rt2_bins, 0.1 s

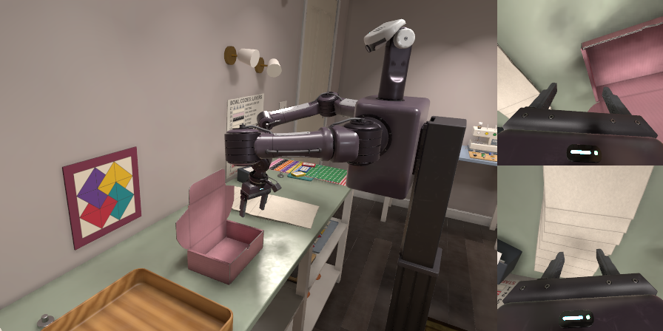R 640 -188 952, 10 5 -99, -43 90 0, 62. L 470 114 955, 17 -6 -98, 30 95 0, 89. Base. Camera -105 1098 1517, 49 -81 -32, -85 -53 4

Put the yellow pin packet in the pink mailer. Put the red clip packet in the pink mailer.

0 130 126 128 128 128 127 112 128 127 128 128 128 128 49 130 107 127
